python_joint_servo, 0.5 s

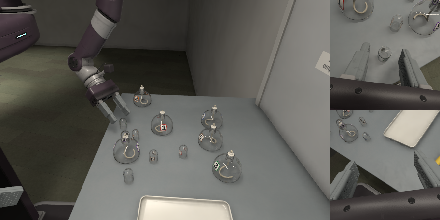R joints 61 46 31 109 80 54 -2, 331 -309 158, 59 57 -57, 65 -76 -8, 94. L joints 7 70 34 111 -32 -79 156, 363 110 44, 63 -44 -64, -58 -82 0, 50. Torso joints 874. Camera 512 -432 423, 0 84 -54, 100 2 3
right.servo_j([1.060, 0.803, 0.539, 1.910, 1.398, 0.939, -0.037])
right.gripper.move(0.094)
left.servo_j([0.131, 1.224, 0.602, 1.943, -0.560, -1.383, 2.721])
left.gripper.move(0.050)
torso.move(0.874)

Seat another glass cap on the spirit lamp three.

right.servo_j([1.061, 0.803, 0.539, 1.910, 1.396, 0.939, -0.037])
left.servo_j([0.067, 1.283, 0.579, 1.863, -0.516, -1.362, 2.774])
